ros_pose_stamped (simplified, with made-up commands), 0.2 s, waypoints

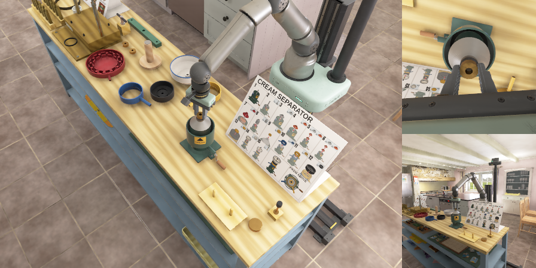R 610 -30 1025, 0 0 -100, 29 -96 0, 29. Base. Camera 1159 660 2049, -38 -47 -80, -78 62 0
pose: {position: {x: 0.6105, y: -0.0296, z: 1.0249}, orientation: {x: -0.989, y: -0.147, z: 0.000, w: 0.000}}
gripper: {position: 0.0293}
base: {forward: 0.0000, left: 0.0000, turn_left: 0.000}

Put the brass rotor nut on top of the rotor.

pose: {position: {x: 0.6106, y: -0.0298, z: 1.0232}, orientation: {x: -0.996, y: 0.088, z: 0.000, w: 0.001}}
gripper: {position: 0.0000}
base: {forward: 0.0001, left: -0.0002, turn_left: 0.000}
